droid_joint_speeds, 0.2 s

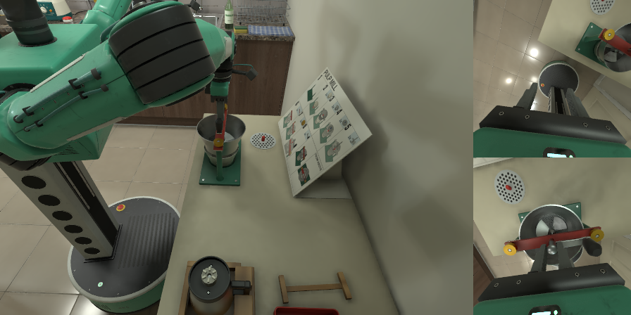R joints 121 20 -112 108 -64 74 87, 493 -27 204, -1 -1 -100, -15 -99 1, 21. L joints 149 51 -116 133 -49 84 78, 349 203 312, -1 -1 -100, 11 -99 1, 60. Torso joints 583. Base. Camera 450 -674 624, 11 72 -68, 99 -13 2

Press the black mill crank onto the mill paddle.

[0.00, 0.00, 0.00, 0.00, -0.01, 0.00, 0.00, 1.00, 0.00, 0.00, 0.00, 0.00, 0.00, 0.00, 0.00, 0.45, 0.000, 0.000, 0.000, 0.00]
